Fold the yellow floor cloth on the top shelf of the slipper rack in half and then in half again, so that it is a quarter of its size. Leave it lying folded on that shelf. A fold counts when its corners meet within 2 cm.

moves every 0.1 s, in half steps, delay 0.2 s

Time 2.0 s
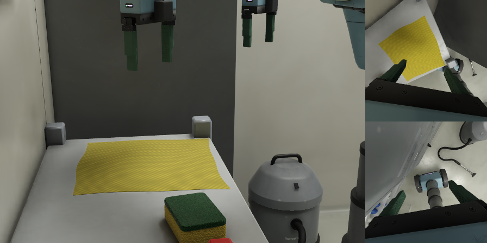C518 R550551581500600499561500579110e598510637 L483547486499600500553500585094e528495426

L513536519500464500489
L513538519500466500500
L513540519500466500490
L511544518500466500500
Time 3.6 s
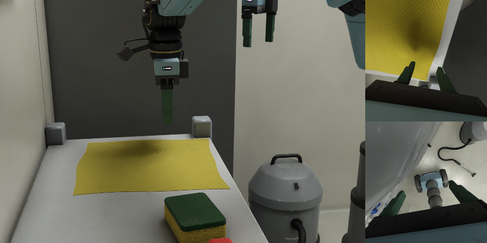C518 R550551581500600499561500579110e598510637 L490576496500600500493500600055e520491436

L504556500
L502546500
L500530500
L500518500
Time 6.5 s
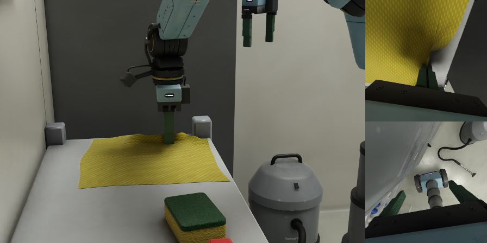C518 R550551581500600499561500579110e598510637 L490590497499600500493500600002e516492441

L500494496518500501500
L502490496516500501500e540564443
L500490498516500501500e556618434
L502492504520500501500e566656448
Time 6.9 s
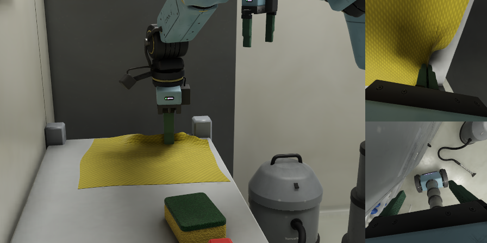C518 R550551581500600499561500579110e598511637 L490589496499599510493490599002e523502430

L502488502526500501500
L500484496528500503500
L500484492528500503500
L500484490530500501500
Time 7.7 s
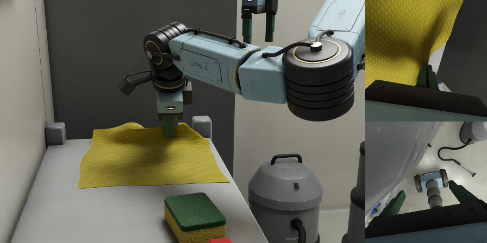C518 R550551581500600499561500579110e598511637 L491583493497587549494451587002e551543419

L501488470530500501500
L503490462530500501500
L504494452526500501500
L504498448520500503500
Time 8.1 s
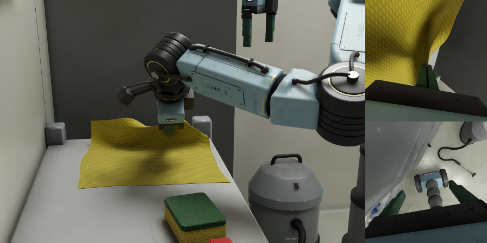C518 R550551581500600499561500579110e598511637 L491580487496574567494433574002e562551419

L504500454512500500500
L501500468506500500500
L501500486
hold
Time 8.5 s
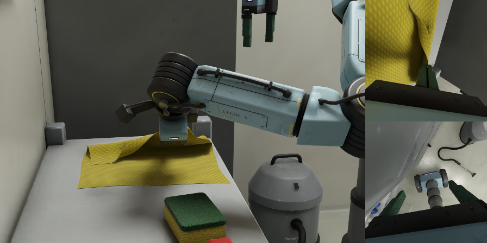C518 R550551581500600499561500579110e598511637 L492579477495564577495423564002e568554420

hold
hold
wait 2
L502500490500498496500
L505502480500494494500
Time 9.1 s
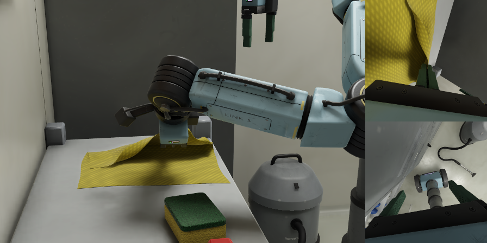C518 R550551581500600499561500579110e598511637 L492579476495564577495423564002e568554420

L509504468500492492500
L512504458498492490500
L510506454496494492500
L506510454496498496500
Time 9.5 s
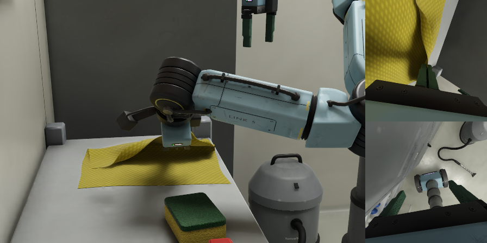C518 R550551581500600499561500579110e598511637 L493580472495564576490423564002e570554419

L502512454494502500500
L500512458492504504500
L497510470494504504500
L497508484496502504500
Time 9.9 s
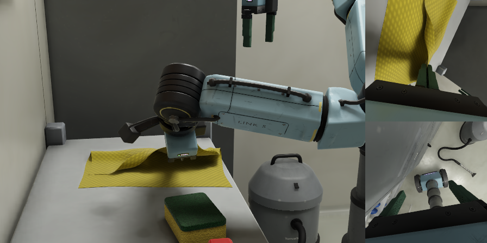C518 R550551581500600499561500579110e598511637 L495582461495567574487426566002e572552417

L498504492
L500502498
hold
hold
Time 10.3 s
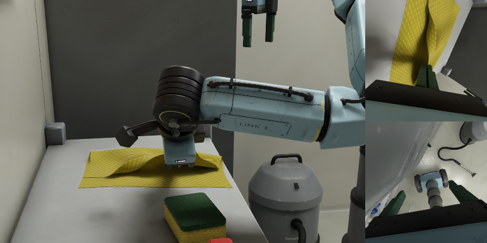C518 R550551581500600499561500579110e598511637 L494583457495569572489428569002e572551417

hold
L502496496500498496500
L504494492500494494500
L509494486500492492500
L511496484500490490500
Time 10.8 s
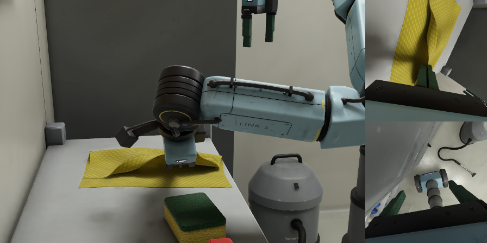C518 R550551581500600499561500579110e598511637 L495583456495569572486428568002e572551417

L509500486500492490500
L506502490500494494500
L502502494
hold
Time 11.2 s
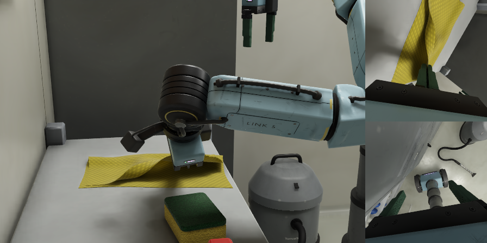C518 R550551581500600499561500579110e598511637 L497582454495569572478429567002e574550416

L500500500
hold
hold
hold
L500500500500500500534
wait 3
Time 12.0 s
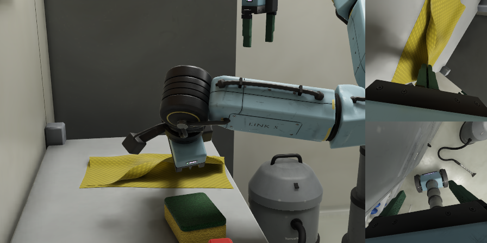C518 R550551581500600499561500579110e598511637 L497583453495569572478429567012e574550416

hold
hold
L500498494
L501488478
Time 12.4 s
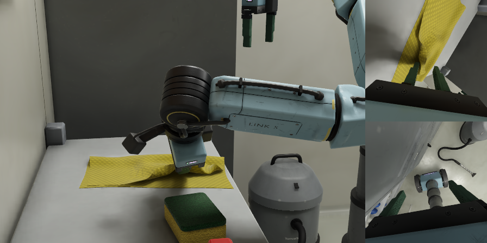C518 R550551581500600499561500579110e598511637 L497583453495569572477429567036e574550416

L503478466500498498500
L501476466494494494500e501474486
L499478472488488490503
L497480480484480487500
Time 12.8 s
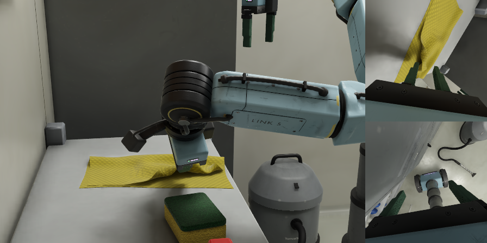C518 R550551581500600499561500579110e598510637 L497579447495571570475431568036e574547414

L495482484481474485500e502488494
L494484490481474483500e498490496
L494486496483474483503e496488494
L494490500483472485500e494496498
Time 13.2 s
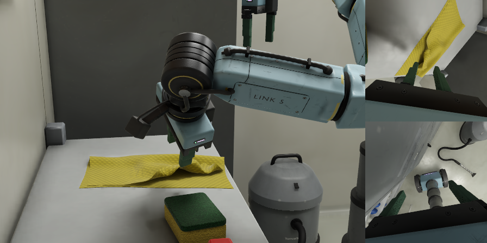C518 R550551581500600499561500579110e598510637 L496575444492580559456444570039e574544413

L492490504483472485500e490506504
L492492506483472485500
L492494508483472485504
L492496508482470487500
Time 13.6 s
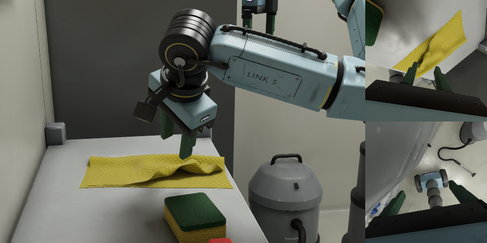C518 R550551581500600499561500579110e598510637 L495572444490588546435459564042e572543412

L492496510484470487500
L494498510484472487500
L494500512484472487505
L491500514484470487500
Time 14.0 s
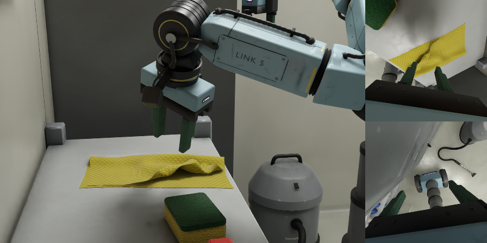C518 R550551581500600499561500579110e598510637 L493572446491594532419474552046e568539411

L491502514484470487500e468488503
L491504514482470489500e466490505
L491504516482470489504e464484505
L489506518484470489500e462478505
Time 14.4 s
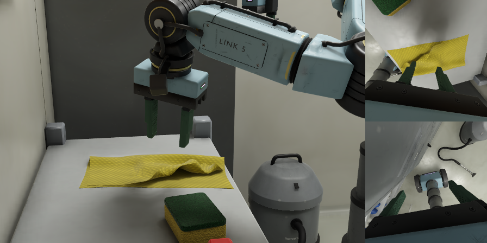C518 R550551581500600499561500579110e598511637 L491572449494598518407488534051e562536412

L489508520486470491500
L491510518486472493500
L493510516488474494503
L493510514490480496500
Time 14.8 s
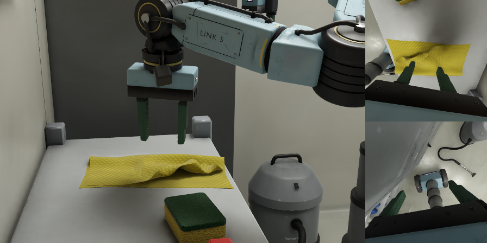C518 R550551581500600499561500579110e598510637 L489573453498600507401496516055e555532412

L496508508494488498500
L498504504498494500500
hold
hold
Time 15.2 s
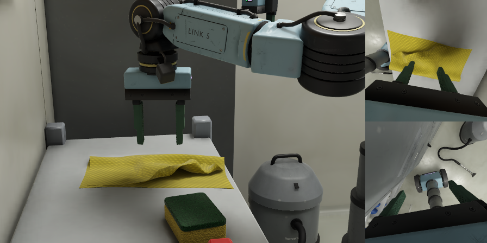C518 R550551581500600499561500579110e598510637 L488575455500600501400500503058e550529414

L515506515500502500467
L531514529498502498460
L539526531498500498460
L537536529500500500460
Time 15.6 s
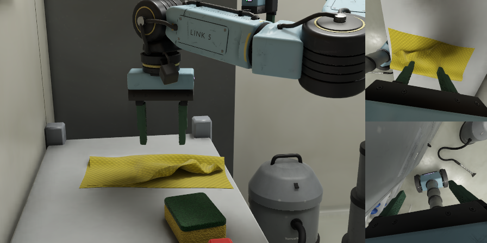C518 R550551581500600499561500579110e598510637 L491577458500600500400500503058e550530414

L529538521e518526501
L520534513500500500460e514526503
L512528504500500500467e512516500
L510518496e512504496
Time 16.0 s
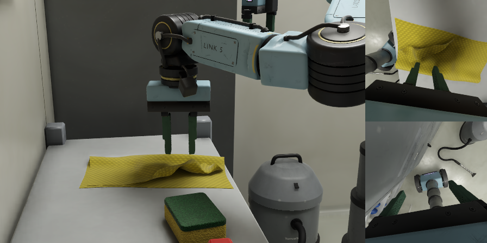C518 R550551581500600499561500579110e598510637 L497585463500600500400500503018e553534414

L513510484e522508495
L517502477e532512493
L521498473e536510491
L523498473
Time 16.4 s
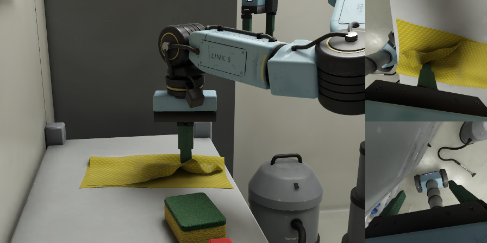C518 R550551581500600499561500579110e598510637 L500587460500600500400500503000e558536413

L523498471
L525496471
L525494471
L523494471
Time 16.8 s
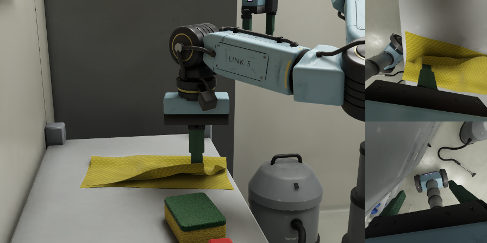C518 R550551581500600499561500579110e598511637 L505587455500600500400500503000e564538412

L525496471
L527496469e542514502
L525494471e540524507
L523494473e536520507
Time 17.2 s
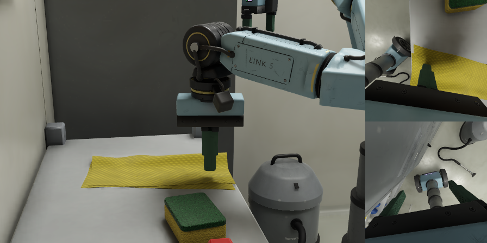C518 R550551581500600499561500579110e598510637 L511585447500600500400500503000e576540411

L521492477
L517490481
L508494488
hold
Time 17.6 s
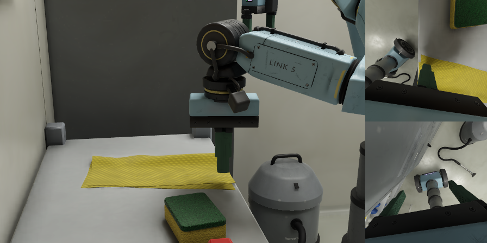C518 R550551581500600499561500579110e598510637 L516584442500600500400500503000e583543412

L500500500
hold
L500498504
L495492520
L491486540500502500500
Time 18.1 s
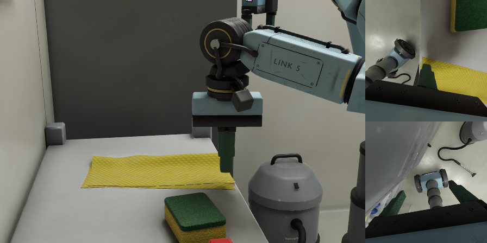C518 R550551581500600499561500579110e598510637 L516583442500600500400500503000e583543412

L484486563
L477492581
L475500585e422488505
L479508579
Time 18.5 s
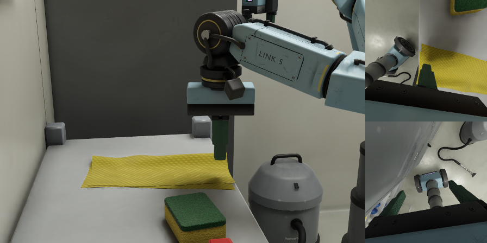C518 R550551581500600499561500579110e598510637 L513581455500600499400500504000e572543412

L486514562
L491520540
L495524516
L498524498
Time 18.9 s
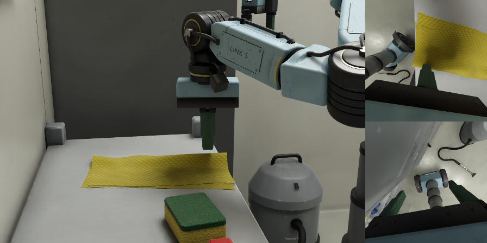C518 R550551581500600499561500579110e598510637 L509584468500600499400500504000e559540414

L500518488
L499512484
L499508478
L499502474
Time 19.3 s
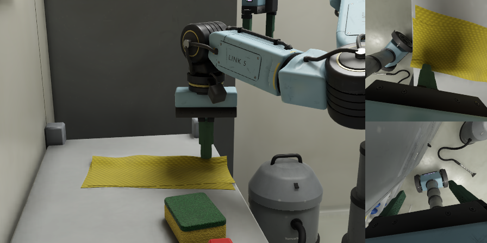C518 R550551581500600499561500579110e598510637 L509588467500600500400500504000e561541414

L497492474
L489480478500500500520
L473464479
L455450480500500500540
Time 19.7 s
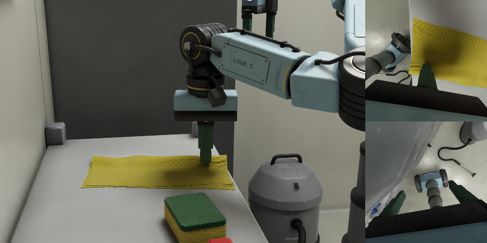C518 R550551581500600499561500579110e598510637 L508586461500600500400500504002e564541413

L437452482500502500529e450470502
L427464481500500500528e442464506
L430476485
L446490490
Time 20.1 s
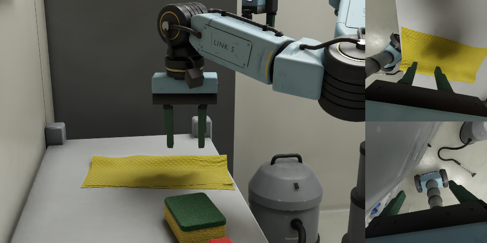C518 R550551581500600499561500579110e598511637 L497577457500600500400500505052e558538413

L468500495
L488504498
hold
hold
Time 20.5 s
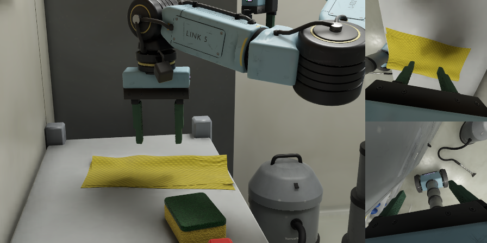C518 R550551581500600499561500579110e598511637 L487575455500600500400500504058e549533415

L498504502
L498528502
L498552504
L500556502
L500546502
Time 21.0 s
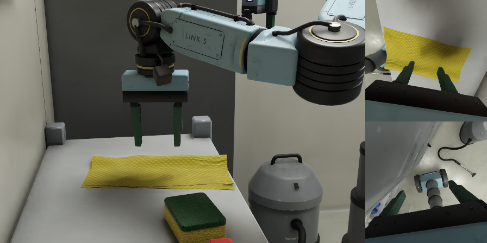C518 R550551581500600499561500579110e598511637 L487580456500600500400500504058e549533415

L500532500
L500518500
L500512500
L500508500
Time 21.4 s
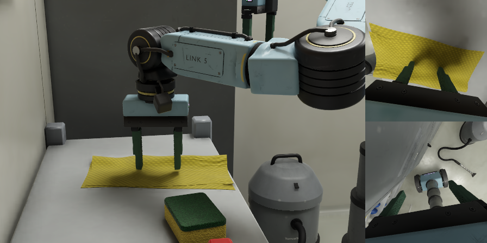C518 R550551581500600499561500579110e598511637 L487588456500600500400500504058e549534415

L500506500
L500508500
L500510500
L500508500500500498490
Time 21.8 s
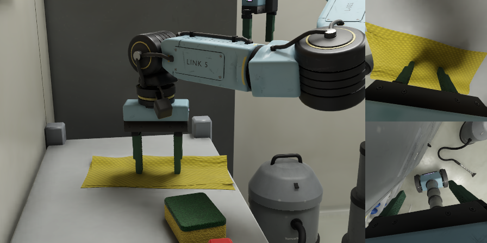C518 R550551581500600499561500579110e598510637 L487590456500600500400500504058e550535416

L500508500500500498490
L500508500500500498490
L502508498500500498490
L502508498500500498490
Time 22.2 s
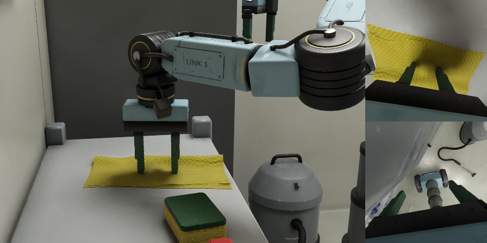C518 R550551581500600499561500579110e598511637 L486590456500600500400500504048e549535416

L504508498500500498490
L504508498500500498490
L504508498500500498490
L502508498498500498490
